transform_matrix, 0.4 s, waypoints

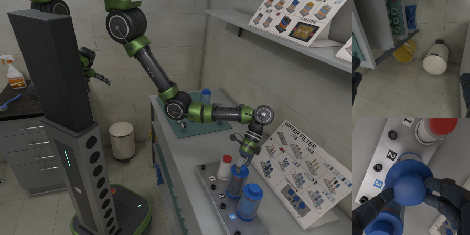R 105 -760 214, 3 3 -100, 98 -19 3, 37, tips 0 -30 145, 12 26 146, -12 23 146. L 300 254 237, 41 -17 -90, -51 78 -37, 126, tips 0 75 145, 12 -74 147, -12 -74 147. Base. Camera -601 -806 883, 74 38 -56, 48 -87 4
right matrix: 0.192 0.981 0.033 0.105 0.981 -0.192 0.029 -0.760 0.035 0.027 -0.999 0.214; gripper: 0.037; thumb: 0.000 -0.030 0.145; index: 0.012 0.026 0.146; middle: -0.012 0.023 0.146
left matrix: -0.761 -0.506 0.406 0.300 -0.606 0.778 -0.168 0.254 -0.231 -0.374 -0.898 0.237; gripper: 0.126; thumb: 0.000 0.075 0.145; index: 0.012 -0.074 0.147; middle: -0.012 -0.074 0.147
base: 0.000 0.000 0.000

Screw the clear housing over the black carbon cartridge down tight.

right matrix: -0.393 0.919 0.014 0.108 0.919 0.392 0.052 -0.759 0.042 0.033 -0.999 0.214; gripper: 0.045; thumb: 0.000 -0.033 0.145; index: 0.012 0.031 0.146; middle: -0.012 0.027 0.146
left matrix: -0.753 -0.514 0.412 0.300 -0.618 0.768 -0.170 0.255 -0.229 -0.383 -0.895 0.237
